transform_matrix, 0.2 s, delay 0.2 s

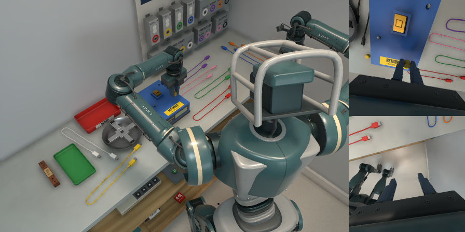R 463 -343 211, 0 0 -100, 49 -87 -1, 58. L 490 166 126, -1 0 -100, 49 -87 0, 17. Base. Camera -384 357 1003, 64 -14 -76, -23 -97 -2
right matrix: 0.872 0.489 -0.003 0.463 0.489 -0.872 0.004 -0.343 -0.001 -0.005 -1.000 0.211; gripper: 0.058
left matrix: 0.872 0.490 -0.008 0.490 0.490 -0.872 -0.002 0.166 -0.008 -0.002 -1.000 0.126; gripper: 0.017
base: 0.000 0.000 0.000

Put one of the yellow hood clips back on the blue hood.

right matrix: 0.872 0.489 -0.004 0.463 0.489 -0.872 0.005 -0.343 -0.001 -0.006 -1.000 0.211
left matrix: 0.871 0.491 0.002 0.578 0.491 -0.871 -0.003 0.200 0.000 0.004 -1.000 0.129; gripper: 0.000
